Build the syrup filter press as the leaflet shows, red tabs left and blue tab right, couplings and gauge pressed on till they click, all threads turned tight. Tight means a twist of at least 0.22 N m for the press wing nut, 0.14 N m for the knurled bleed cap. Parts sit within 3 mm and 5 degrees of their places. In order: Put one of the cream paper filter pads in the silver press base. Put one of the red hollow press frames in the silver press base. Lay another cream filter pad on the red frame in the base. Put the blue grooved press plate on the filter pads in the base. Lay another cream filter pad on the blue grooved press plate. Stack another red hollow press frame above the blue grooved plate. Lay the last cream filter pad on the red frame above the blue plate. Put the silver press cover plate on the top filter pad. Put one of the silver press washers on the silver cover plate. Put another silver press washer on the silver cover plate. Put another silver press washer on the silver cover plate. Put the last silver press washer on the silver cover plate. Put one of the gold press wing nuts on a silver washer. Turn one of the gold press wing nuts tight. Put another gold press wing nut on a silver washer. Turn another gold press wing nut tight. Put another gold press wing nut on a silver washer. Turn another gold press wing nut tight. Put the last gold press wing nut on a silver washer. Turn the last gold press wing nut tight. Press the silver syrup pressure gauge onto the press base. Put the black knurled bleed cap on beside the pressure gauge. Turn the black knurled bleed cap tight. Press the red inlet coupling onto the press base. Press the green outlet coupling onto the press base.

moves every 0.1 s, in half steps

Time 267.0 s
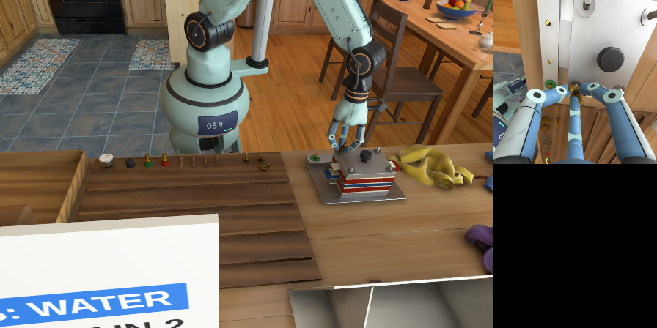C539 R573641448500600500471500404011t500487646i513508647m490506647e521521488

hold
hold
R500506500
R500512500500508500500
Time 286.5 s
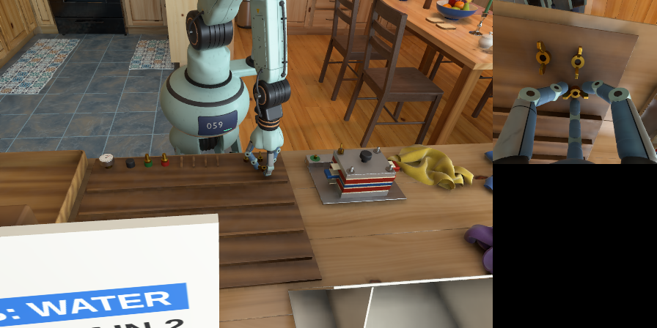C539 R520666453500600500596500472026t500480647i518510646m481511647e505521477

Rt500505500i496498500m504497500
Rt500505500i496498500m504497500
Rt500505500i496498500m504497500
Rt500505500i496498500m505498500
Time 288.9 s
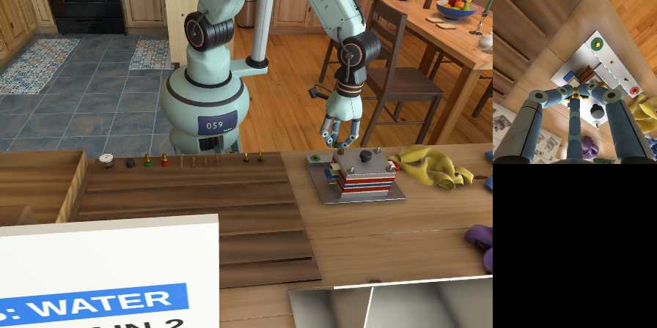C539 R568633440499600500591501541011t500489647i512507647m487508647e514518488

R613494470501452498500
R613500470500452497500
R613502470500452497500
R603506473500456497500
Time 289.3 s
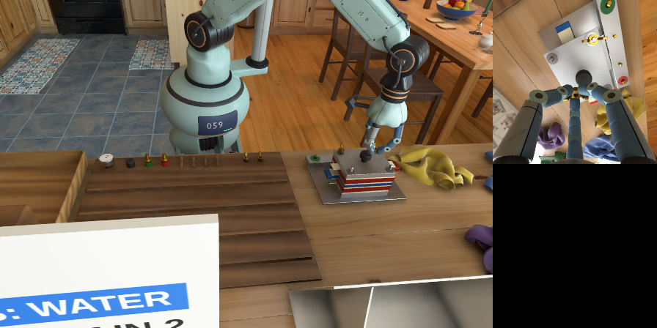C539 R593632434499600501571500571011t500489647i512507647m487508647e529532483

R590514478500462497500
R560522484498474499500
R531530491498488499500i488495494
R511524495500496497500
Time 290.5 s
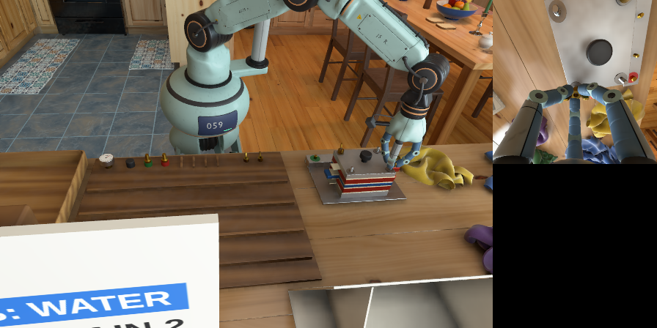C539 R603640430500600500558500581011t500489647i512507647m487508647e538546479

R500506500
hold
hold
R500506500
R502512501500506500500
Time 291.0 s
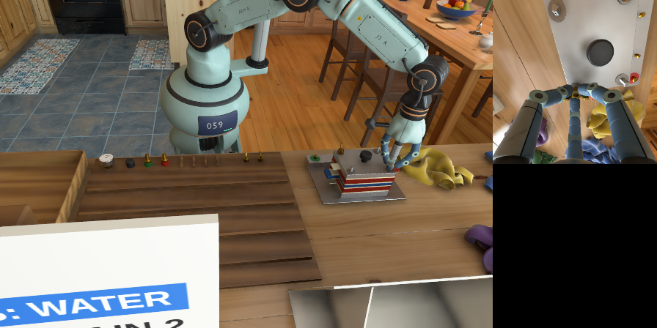C539 R603641430500600500558500581011t500489647i512507647m487508647e538547479

R502510501500538500500
R499502502500574500500i487495493m513493494
R499502502500590500500
R500502503502592501500
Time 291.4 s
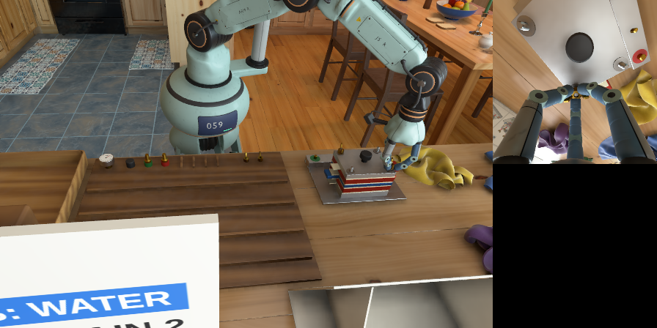C539 R603642431500600500588500547011t500489646i513506646m487509647e539546479

R500502503502592501500
R500502503500584500500i486498494m512491493
R502502501500554500500
hold
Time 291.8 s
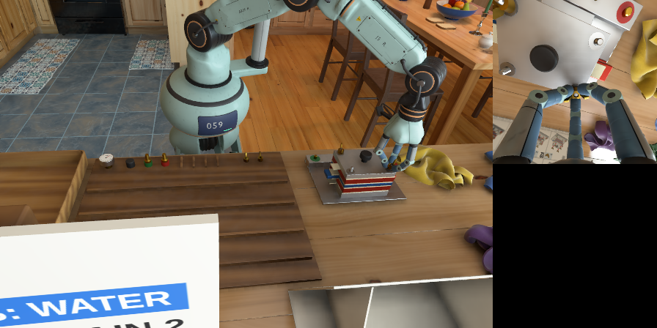C539 R603642431500600500600500491011t500489646i513506646m487508647e539546479

R500502500
hold
Rt500506497i490498495m509493495
Rt500502499i496499498m503498498
Rt500499500i501500500m499500500
Rt500497500i503502500m497501500
Rt500495500i504503500m496502500
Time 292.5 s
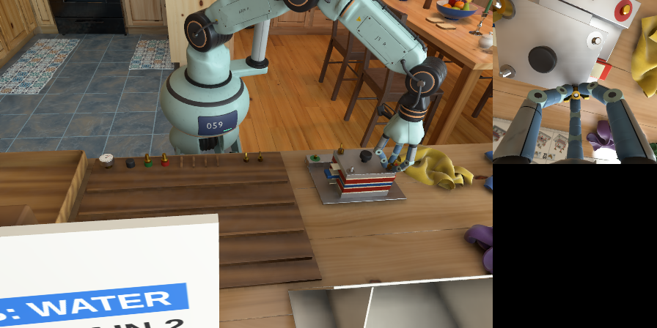C539 R603642431500600500600500490015t500487647i514507647m485509647e539546479

Rt500482499i514509499m487508499
Rt500485500i513509500m490506500
Ri508505500m493504500
Ri502502501m498500500
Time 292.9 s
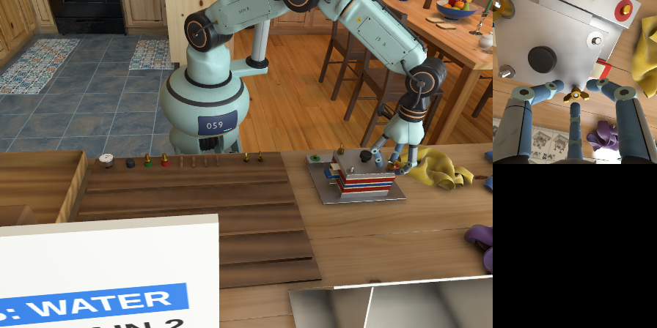C539 R603643431500600500600500491043t500471646i526515646m475515647e539546479

Ri499500500
R503500500
R508494499
R514490498
R519494504
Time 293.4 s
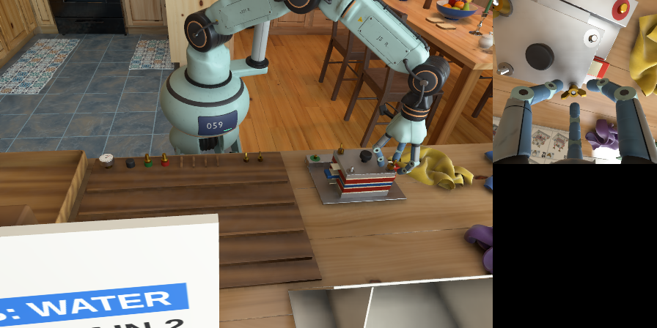C539 R605641431500600500600500491043t500471647i526515646m475514647e539548479

R522500511
R526500516
R527500517
R530500507
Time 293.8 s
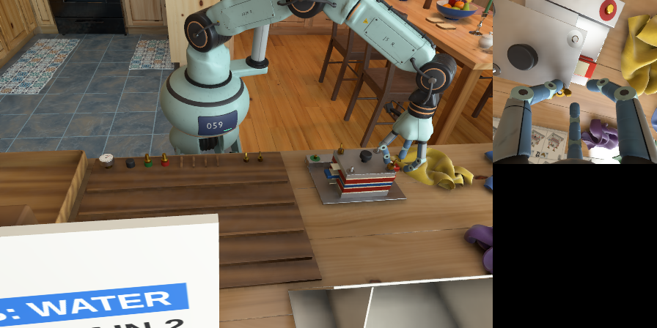C539 R610641434500600500600500490043t500470647i526515646m475514647e542550480

R530500492t500501500
R522502479
R514502470
R500502463t500503499
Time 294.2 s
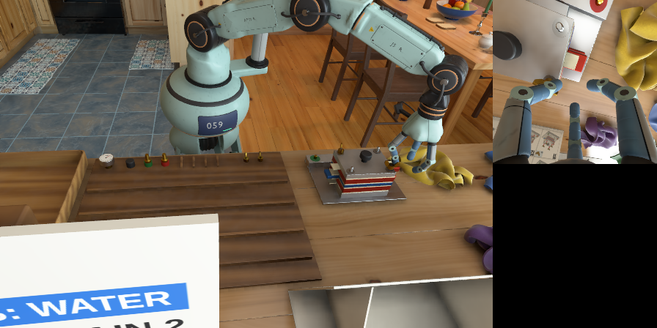C539 R615641431500600500599500490043t500470647i526515646m475514647e546559479

R486502465
R475502477
R467502491
R468502507
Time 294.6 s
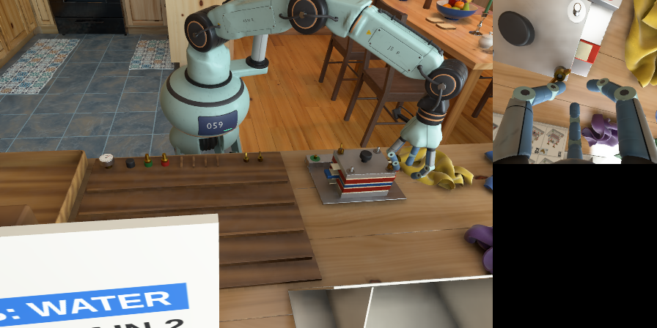C539 R611641426500600500600500490040t500475645i526515646m475514647e543557477

R472502519t500495502
R485502528t500494502
R497502535t500493502
R514502532
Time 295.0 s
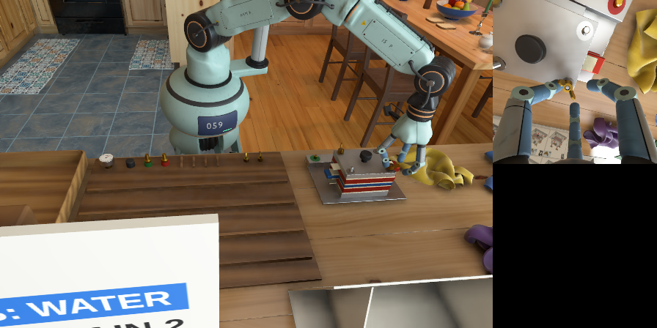C539 R607642431500600500600500491043t500470647i526515646m475514647e541550479

R524500525t500498501
R529500511t500501500
R532500496t500503500
R526502481t500505499
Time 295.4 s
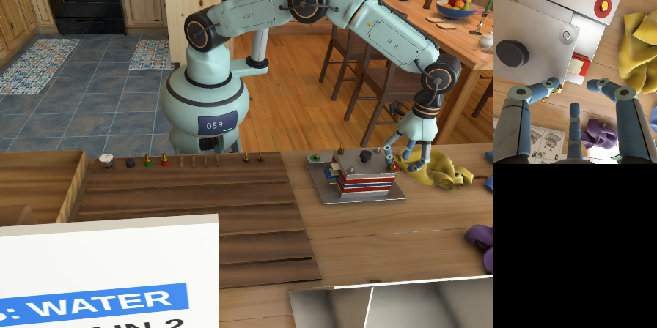C539 R613642434500600500600500490047t500464648i526515646m475514647e544554480

R517502470t500508498
R501502461t500507498
R483500458t500506498
R473500476
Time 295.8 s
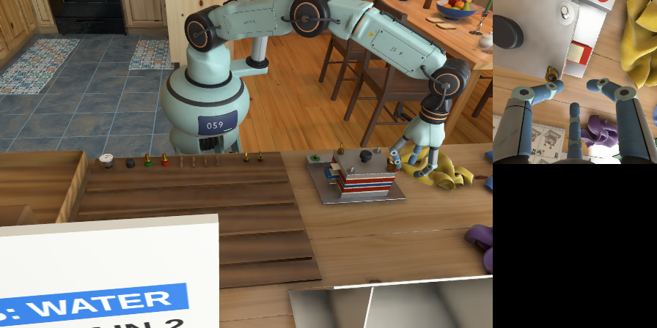C539 R614642428500600500599500490041t500474646i526515646m475514647e545560477

R467502491
R470502508t500497501
R473502520t500495502
R485502528t500493502
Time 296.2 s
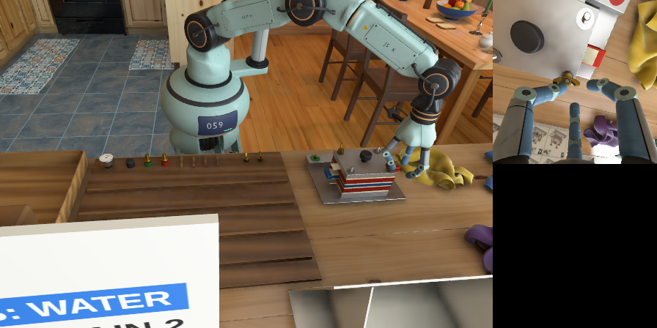C539 R608642428500600500600500490038t500477644i526515646m475514647e541553478

R497502535t500492503
R513504534t500492503
R524504525t500494502
R532502511
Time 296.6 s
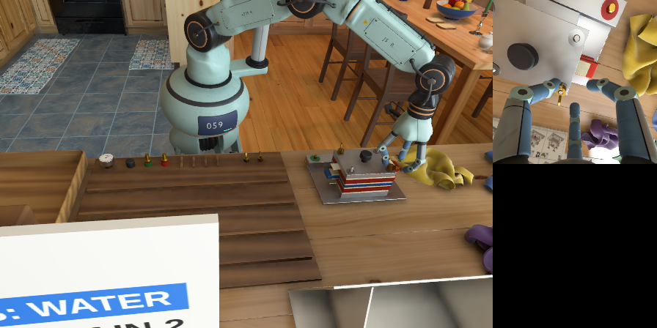C539 R610642434500600500600500491046t500466648i526515646m475514647e542551480

R532500496t500502500
R526502481t500505499
R517502470t500507498
R501502461t500508498
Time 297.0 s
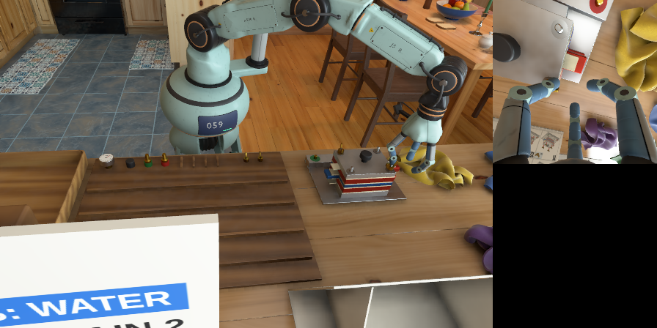C539 R615642433499600501599501490046t500466648i526515646m475514647e546559479

R484500457t500507498
R473502473
R467502491
R470502508t500497501
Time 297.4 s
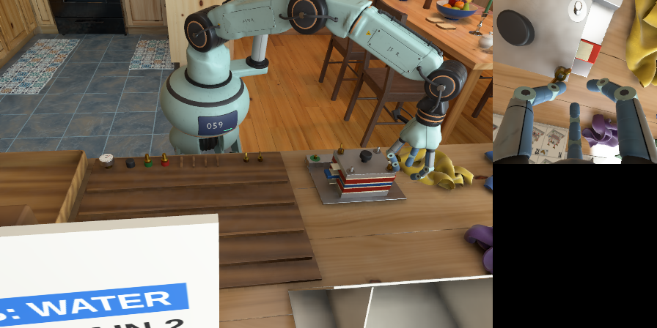C539 R611642426500600500599500490039t500476645i525515646m475514647e543557477

R473500520t500495502
R485500528t500493502
R497502535t500492503
R514504532t500493502
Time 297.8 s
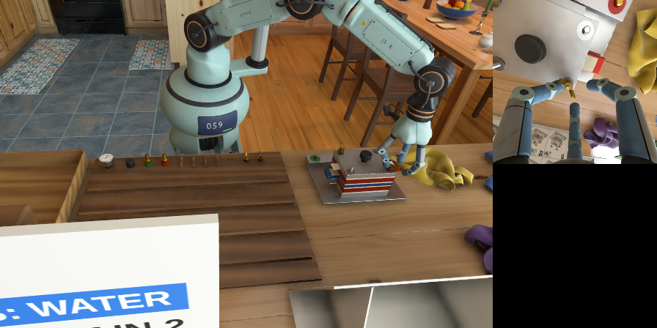C539 R607642431500600500600500491043t500471647i525515646m475514647e541550479

R524502525
R531502512
R532500496t500503499
R527502480t500505499
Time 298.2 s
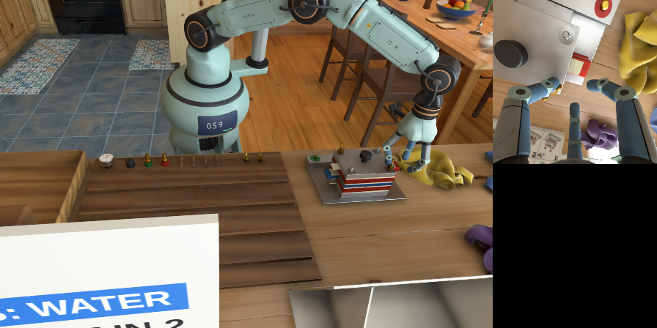C539 R613642433500600500600500490047t500464648i525515646m475514647e544555480

R517502470t500508498
R501502461t500508498
R484500457t500508498
R473502473t500503499
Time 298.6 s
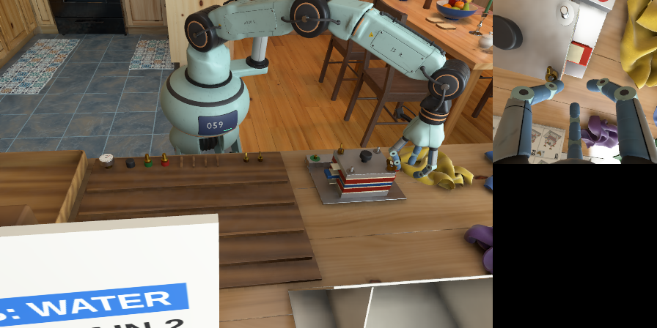C539 R614642427500600500599500490041t500474646i525515646m475514647e545561477

R469502492
R469502509t500496502
R473500520t500494502
R485500528t500493503
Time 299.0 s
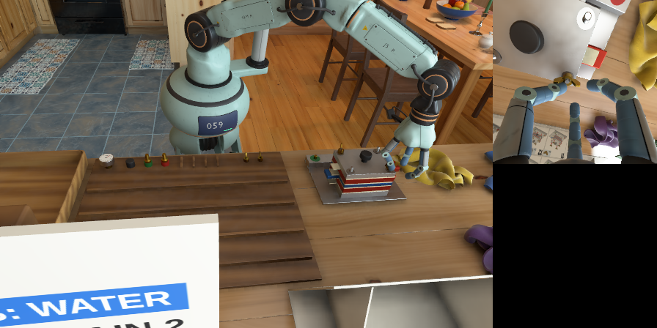C539 R608642428500600500600500490038t500477645i525515646m475514647e541553477

R500502534t500492503
R514504532t500494502
R524502525t500497501
R531502512
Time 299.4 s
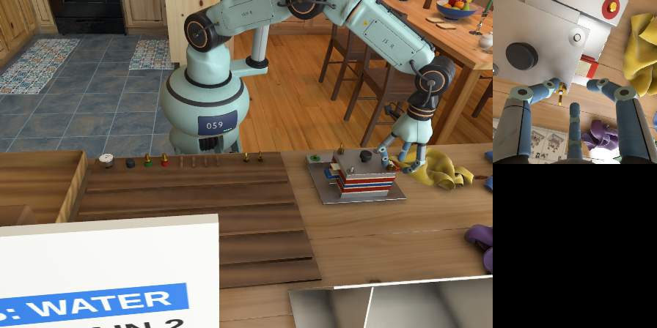C539 R610642433500600500600500491046t500466648i525515646m475514647e542551480

R532500501t500503499
R519496501t500507498
R505490506500494500500t500511497
R503476507500466497500t500514497
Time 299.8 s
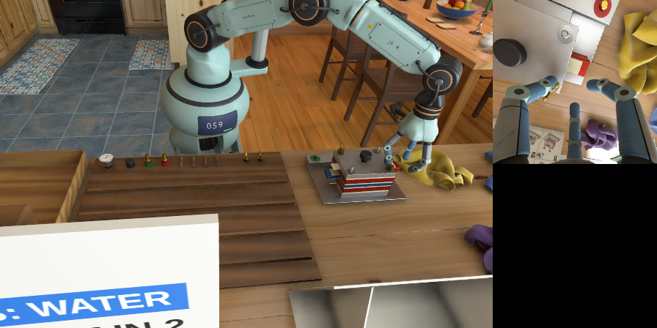C539 R613642434499600500600501492049t500461649i525515646m475514647e544554480

R500466503500434497500t500516496
R486474492498418499500t500517496
R472492487500422500500
R477498491500452500500t500499501
